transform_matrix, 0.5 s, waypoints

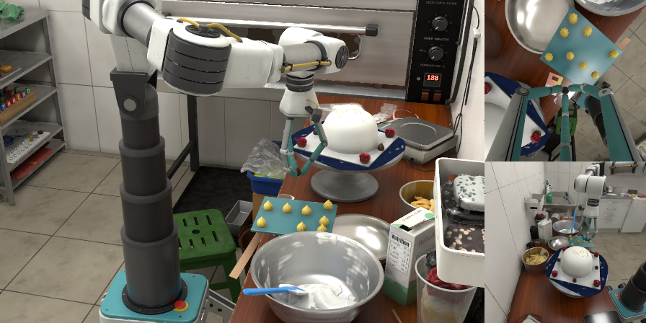R 424 -185 944, 1 2 -100, -100 0 -1, 12, tips 0 -12 199, 11 7 200, -11 6 200. Base. Camera 475 -1476 1628, -12 88 -46, 99 13 -1
matrix: -0.001 -1.000 0.011 0.424 -1.000 0.002 0.023 -0.185 -0.024 -0.011 -1.000 0.944; gripper: 0.012; thumb: 0.000 -0.012 0.199; index: 0.011 0.007 0.200; middle: -0.011 0.006 0.200
base: 0.000 0.000 0.000

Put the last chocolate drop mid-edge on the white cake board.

matrix: 0.020 -0.999 0.032 0.492 -0.998 -0.018 0.055 -0.087 -0.054 -0.033 -0.998 0.971; gripper: 0.000; thumb: 0.000 -0.010 0.199; index: 0.006 0.003 0.198; middle: -0.005 0.003 0.198
